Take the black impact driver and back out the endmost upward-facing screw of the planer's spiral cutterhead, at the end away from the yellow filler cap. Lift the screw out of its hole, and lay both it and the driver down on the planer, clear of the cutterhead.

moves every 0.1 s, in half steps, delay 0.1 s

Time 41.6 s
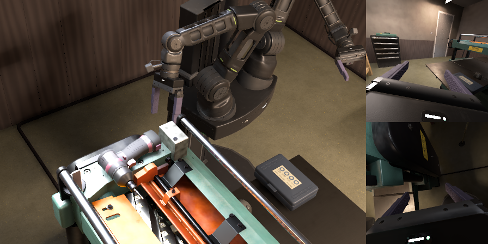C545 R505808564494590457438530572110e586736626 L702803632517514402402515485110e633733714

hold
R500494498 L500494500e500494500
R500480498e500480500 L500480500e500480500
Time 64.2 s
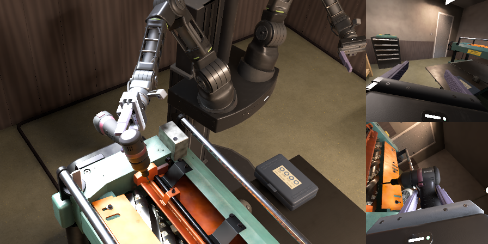C545 R476748473481500402473404505053e507728621 L701791632517514402402515485110e632723714

R489490505498520474500
R491492504498520474500
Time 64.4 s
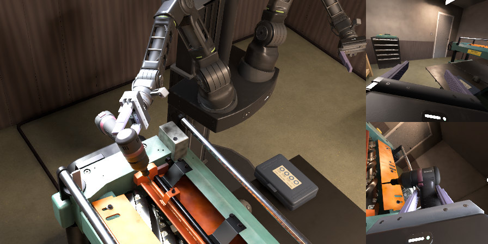C545 R475748474473503404463407508053e513723618 L702791632517514402402515485110e632723714

R491490504498520474500
R491490504500520473500
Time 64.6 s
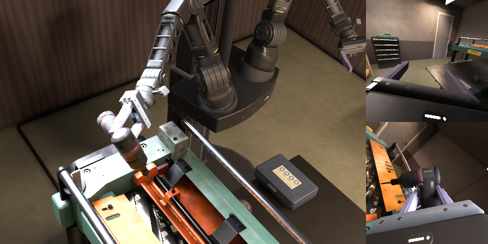C545 R473747474466506406455411511053e520720616 L702791632517514402402515485110e632723714

R491492506501520475500
R493496506499520476500
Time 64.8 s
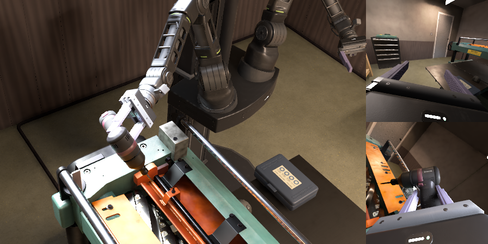C545 R472747474460510409447416514053e526718613 L702791632517514402402515485110e632723714

R493498506498520474500
R494500508498520474500
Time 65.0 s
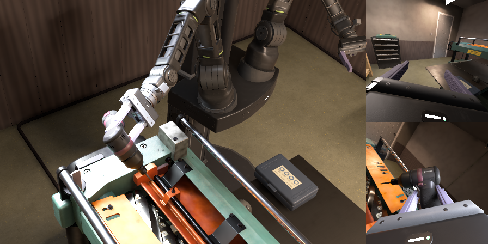C545 R471747474454515413441422518053e532716610 L702792632517514402402515485110e632723714

R495504507498520474500
R497506507499518478500
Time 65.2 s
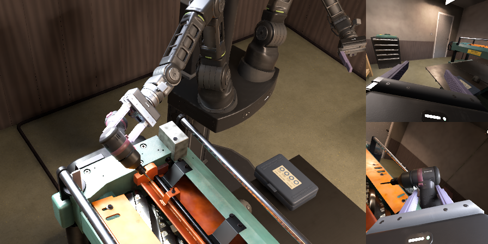C545 R470748475449520417435428523053e538715607 L702792632517514403402515485110e632723714

R495508507500514482500
R495504507496512482500e550502466
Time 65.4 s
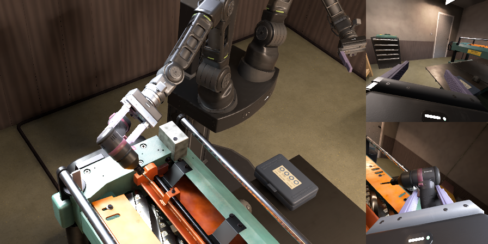C545 R470750475445525420430434528053e546714603 L702792632517514403402515485110e632723714

R495502505494514483500e504500489
R497508505498516480500
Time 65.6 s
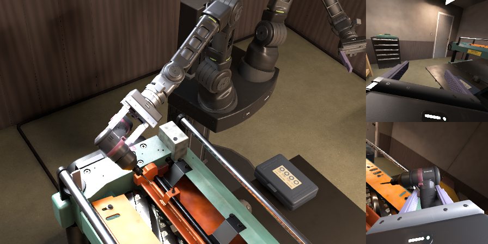C545 R469751476443528423427439532053e552715599 L702792632517514402402515485110e632722714

R498520509501516475500
R496518509501518475500
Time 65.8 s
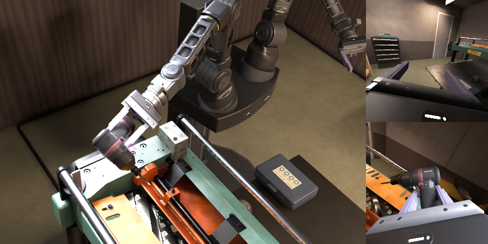C545 R469753476440532427425445537053e548714600 L702792632517514402402515485110e633722714

R496518509501520475500
R498518509498520474500
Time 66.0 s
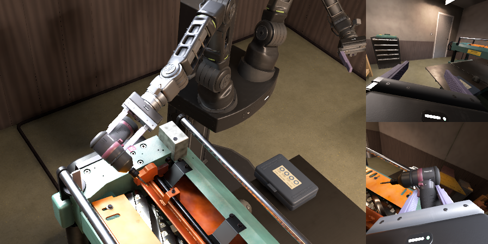C545 R468756477438539431423451542053e544715600 L702791632517514402402515485110e633722714

R498516509498520474500
R496516509498518474500
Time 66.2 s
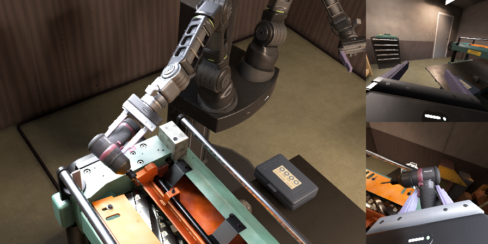C545 R468758477437545437422459548053e542715599 L702792632517514402402515485110e633722714

R497516507498518474500
R498516509499520476500
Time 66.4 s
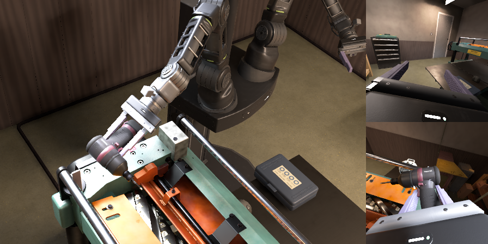C545 R467761478438552441422467554053e539715597 L702792632517514402402515485110e633722714

R498516509499520476500
R500518508499520476500
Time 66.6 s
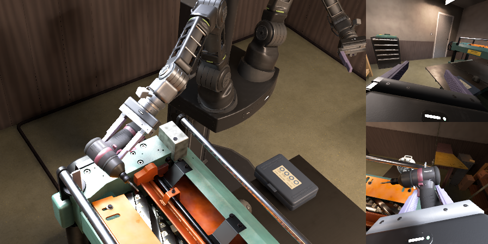C545 R467763479439558446424475560053e538716595 L702792632517514402402515485110e633722714

R499522506499520476500
R497530503499520476500
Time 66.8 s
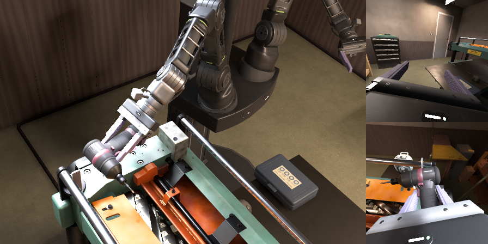C545 R466766479441564451427482566053e536717592 L702792632517514402402515485110e633722714

R492538500499518478500
R491540498498514482500
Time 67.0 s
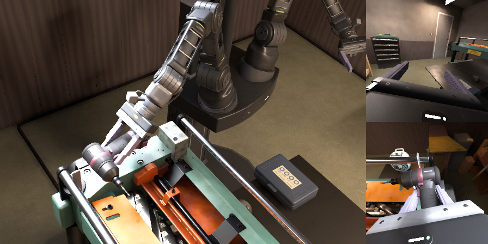C545 R466770480444570456431489571053e534718589 L702792632517514402402515485110e633722714

R494534499497508488500
R496520501
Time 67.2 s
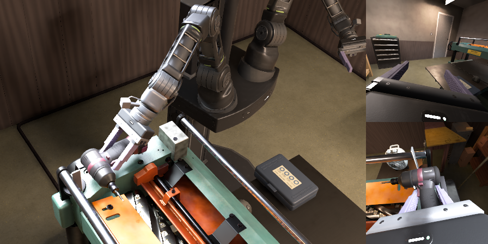C545 R465776479447574459434494575053e532719585 L702792632517514402402515485110e633722714

R501508504
R503498503
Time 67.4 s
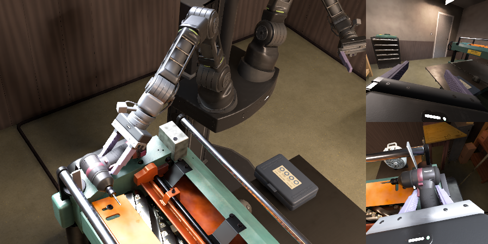C545 R464779478448575460435496576053e531720584 L702792632517514402402515485110e633722714

R500498502500500500521
R500496502
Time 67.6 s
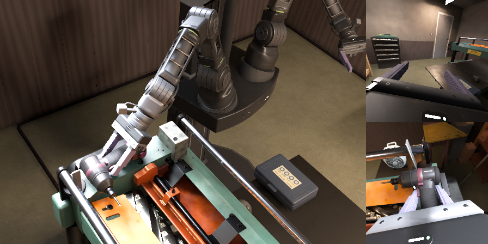C545 R464780479448575460435496576053e531720584 L702792632517514402402515485110e633722714

hold
hold
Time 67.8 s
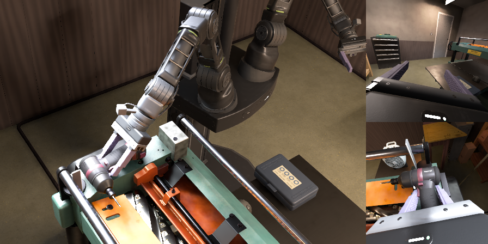C545 R464780478448576460435495576053e531720584 L702792632517514402402515485110e633722714

hold
hold
